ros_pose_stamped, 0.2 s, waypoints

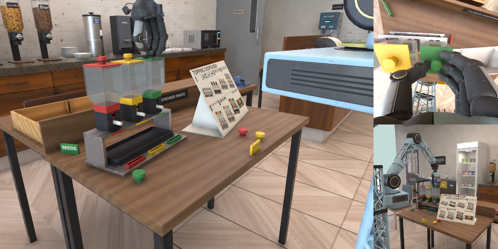R 711 199 346, 2 -3 -100, 37 -93 4, 23, tips 0 -23 177, 30 18 178, 0 23 180, -30 18 178. Base. Camera -181 686 409, 76 -56 -33, -59 -80 -1
pose: {position: {x: 0.7112, y: 0.1986, z: 0.3459}, orientation: {x: 0.982, y: 0.189, z: 0.009, w: 0.017}}
gripper: {position: 0.0228}
thumb: {thumb_x: 0.0000, thumb_y: -0.0230, thumb_z: 0.1765}
index: {index_x: 0.0303, index_y: 0.0183, index_z: 0.1779}
middle: {middle_x: 0.0000, middle_y: 0.0231, middle_z: 0.1796}
ring: {ring_x: -0.0303, ring_y: 0.0180, ring_z: 0.1776}
base: {forward: 0.0000, left: 0.0000, turn_left: 0.000}

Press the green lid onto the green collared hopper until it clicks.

pose: {position: {x: 0.7109, y: 0.1989, z: 0.3365}, orientation: {x: 0.982, y: 0.189, z: 0.008, w: 0.017}}
gripper: {position: 0.0078}
thumb: {thumb_x: 0.0000, thumb_y: -0.0194, thumb_z: 0.1755}
index: {index_x: 0.0303, index_y: 0.0182, index_z: 0.1782}
middle: {middle_x: 0.0000, middle_y: 0.0154, middle_z: 0.1775}
ring: {ring_x: -0.0303, ring_y: 0.0181, ring_z: 0.1775}
